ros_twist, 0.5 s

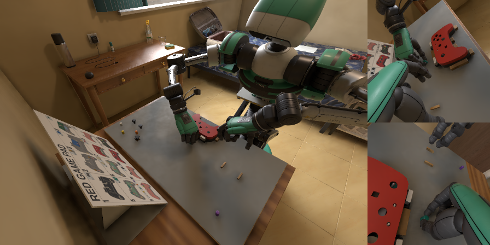R 551 -95 35, 0 0 -100, 27 96 0, 0, tips 15 36 124, 16 58 125, 6 44 71, -10 40 63, -21 39 57. L 503 73 116, 0 0 -100, -16 99 0, 78, tips 15 0 124, 24 -93 125, 6 -94 125, -10 -40 66, -21 -39 60. Base. Camera 913 213 564, -54 -52 -67, -68 73 -2

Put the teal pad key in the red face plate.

right_twist: {linear: {x: -0.004, y: -0.002, z: 0.072}, angular: {x: 0.00, y: 0.00, z: -0.01}}
right_gripper: {position: 0.000}
right_thumb: {thumb_x: 0.000, thumb_y: 0.000, thumb_z: 0.000}
right_index: {index_x: 0.000, index_y: 0.000, index_z: 0.000}
right_middle: {middle_x: 0.000, middle_y: 0.001, middle_z: -0.008}
right_ring: {ring_x: 0.000, ring_y: 0.002, ring_z: -0.008}
right_little: {little_x: -0.001, little_y: 0.001, little_z: -0.005}
left_twist: {linear: {x: 0.000, y: 0.000, z: 0.000}, angular: {x: 0.00, y: 0.00, z: 0.00}}
left_gripper: {position: 0.078}
left_thumb: {thumb_x: 0.000, thumb_y: 0.000, thumb_z: 0.000}
left_index: {index_x: 0.000, index_y: 0.000, index_z: 0.000}
left_middle: {middle_x: 0.000, middle_y: 0.000, middle_z: 0.000}
left_ring: {ring_x: 0.000, ring_y: 0.000, ring_z: 0.000}
left_little: {little_x: 0.000, little_y: 0.000, little_z: 0.000}
cmd_vel: {linear: {x: 0.000, y: 0.000}, angular: {z: 0.000}}
